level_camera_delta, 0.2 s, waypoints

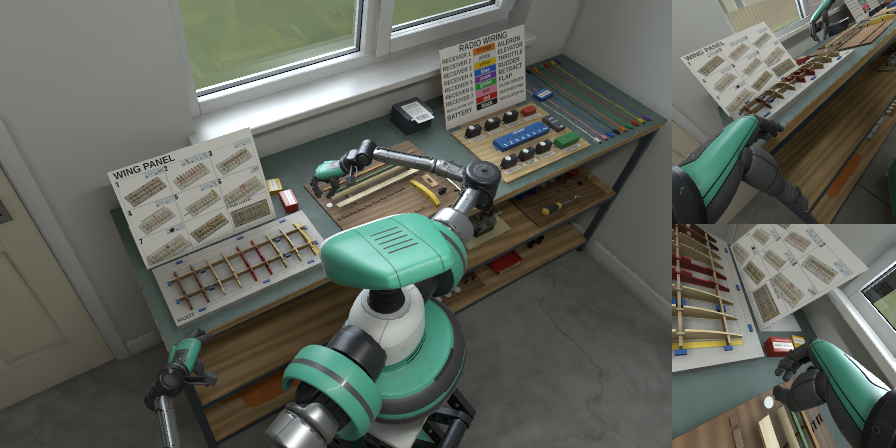R 6 1163 1155, -6 100 2, -97 -7 25, 12, tips 15 33 124, 24 61 126, 6 60 125, -10 40 66, -21 39 60. L -285 1233 621, 23 93 28, 11 26 -96, 96, tips 15 12 123, 21 -106 124, 4 -106 125, -13 -107 122, -28 -104 102. Base. Camera 2106, 3 75 66, 100 -4 0

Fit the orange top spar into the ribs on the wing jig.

R537500542499518500501t500500500i500500499m500501500r500500500l500500500 L500500500 B500500500
